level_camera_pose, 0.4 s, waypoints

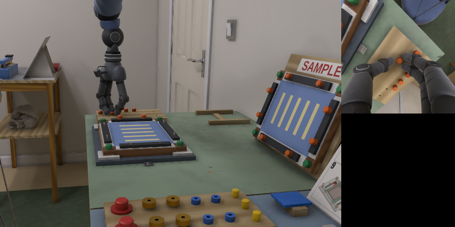R -202 297 1300, 0 100 0, -76 0 64, 20, tips 0 -22 176, 15 21 178, -15 20 178. Base. Camera 339, 1 23 97, 100 -3 0
R449574575500600500424500564020t500500500i500500500m500500500 B500500500

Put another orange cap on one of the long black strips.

R449575575500600500424500564010t500505500i500493500m500494500
